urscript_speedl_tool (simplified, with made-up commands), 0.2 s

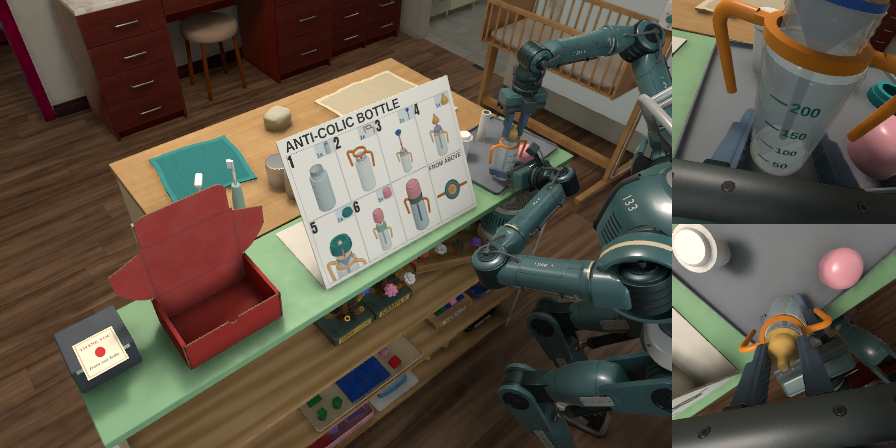R 468 778 1172, -1 100 0, 98 1 22, 28. L 466 901 1176, -49 38 79, 85 -1 53, 52. Base. Camera 928, 0 69 72, 100 0 0

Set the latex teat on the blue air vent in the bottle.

right: speedl(in_tool([-0.002, 0.000, 0.002, 0.00, 0.00, 0.00]), a=5)
right: rq_move(196)
left: speedl(in_tool([0.000, 0.000, 0.000, 0.00, 0.00, 0.00]), a=5)
left: rq_move(157)
set_base([0.000, 0.000, 0.00])
